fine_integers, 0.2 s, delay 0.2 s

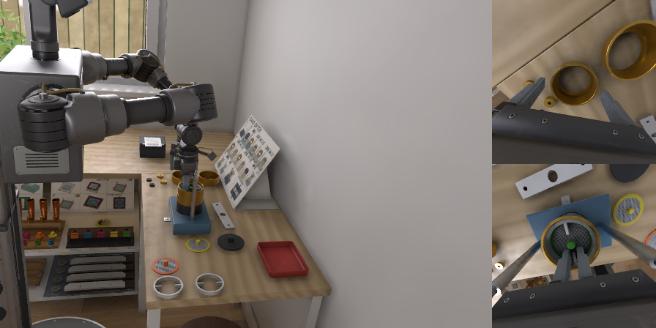R 458 98 891, 0 0 -100, -9 -100 0, 13. L 514 400 813, 0 -1 -100, 65 -76 0, 105. Base. Camera 162 -1164 1556, 35 85 -39, 94 -32 13
45793,9818,89053,-31357,1361,-26,1300,51394,40042,81254,29430,10839,-63,10541,0,0,0

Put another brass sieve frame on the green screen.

45794,9824,89064,-31351,1361,-13,1300,51414,40047,78927,29450,10865,55,8141,-4,1,0
